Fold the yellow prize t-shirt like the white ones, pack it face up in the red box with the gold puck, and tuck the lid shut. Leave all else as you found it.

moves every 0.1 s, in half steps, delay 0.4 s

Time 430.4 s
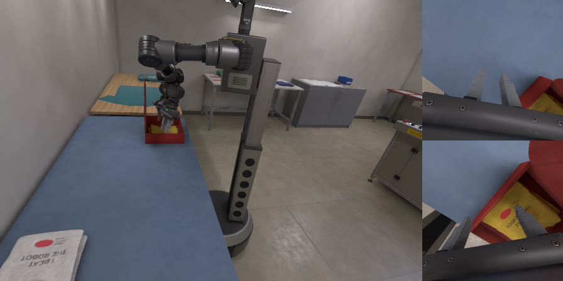C527 R444632556500600500407500537080e448534612 L452625511479595479429500570028e441523487

L502498501 B500500588
B500500589
B500500589
R502500501500498500500 B500500589
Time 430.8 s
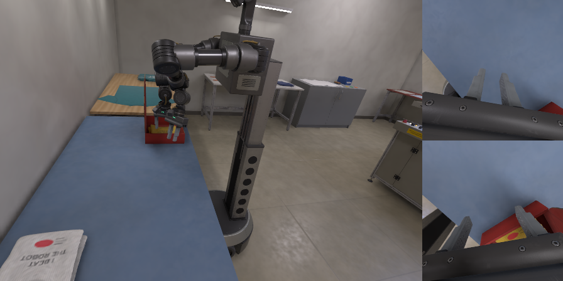C527 R448632529500600500401500513080e438534585 L467625487485595474414500551028e461523462

B500500589
B500500588
B500500587
B500500585
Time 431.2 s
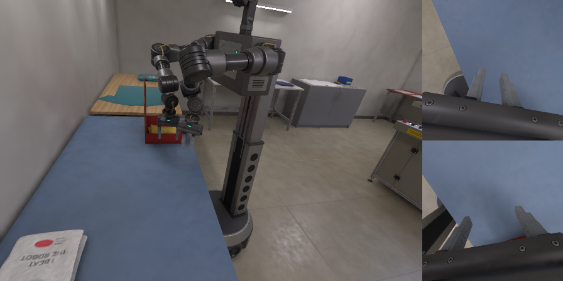C527 R460632502500600500401500487080e436534554 L489625467492595471404500527028e490523441

B500500586
B500500584
B500500581
B500500576
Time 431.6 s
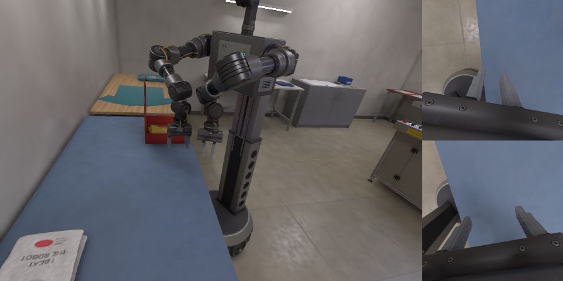C527 R478633480500600500408500462080e442534524 L515625453499595470400500502028e522523428

B500500573
B500500569
B500500567
B500500562
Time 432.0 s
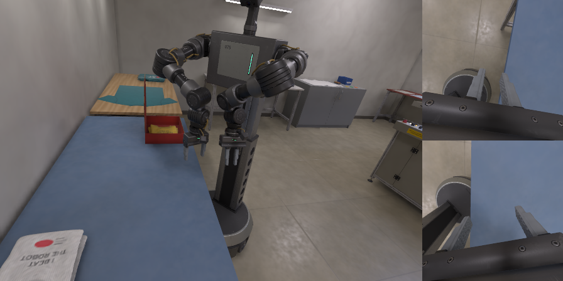C527 R499633464500600500419500441080e454534497 L542625447507595471402500478028e555523424

B500500558
B500500554
L497500501 B500500549
B500500545
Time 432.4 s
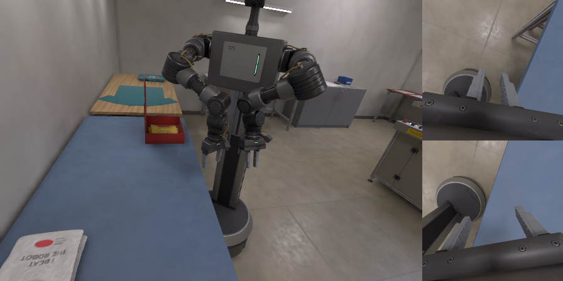C527 R517632456500600500431500427080e469534478 L562625446512595473408500461028e583523427

R497500501500502500500 B500500538
B500500533
B500500528
B500500522
